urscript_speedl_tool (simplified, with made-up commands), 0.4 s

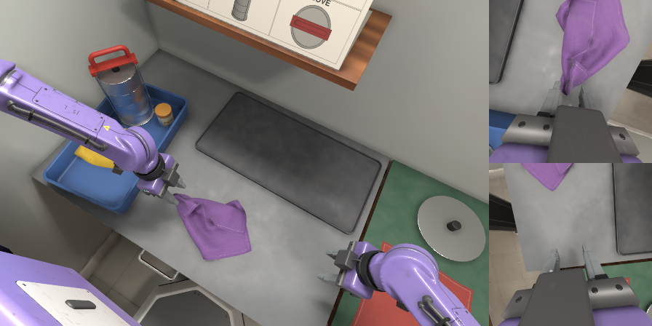R 219 675 83, -31 94 16, 47 0 88, 46. L -152 721 272, 27 96 -9, -31 0 -95, 38. Base. Camera 798, 4 89 45, 100 -4 0

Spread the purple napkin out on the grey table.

right: speedl(in_tool([0.000, 0.000, 0.000, 0.00, 0.00, 0.00]), a=5)
right: rq_move(130)
left: speedl(in_tool([0.059, 0.005, -0.002, 0.12, -0.12, -0.63]), a=5)
left: rq_move(152)
set_base([0.000, 0.000, 0.000])
